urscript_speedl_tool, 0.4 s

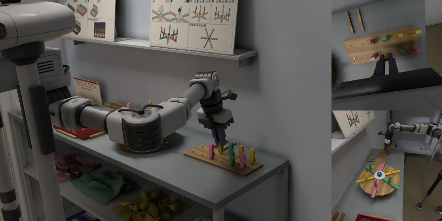R 143 555 1337, 18 97 16, 71 -1 -71, 11. Base. Camera 642, -2 31 95, 100 7 0

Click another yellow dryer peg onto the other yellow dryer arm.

speedl(in_tool([0.004, -0.137, -0.185, 0.21, -0.16, -1.26]), a=5)
rq_move(255)
set_base([0.000, 0.000, 0.000])
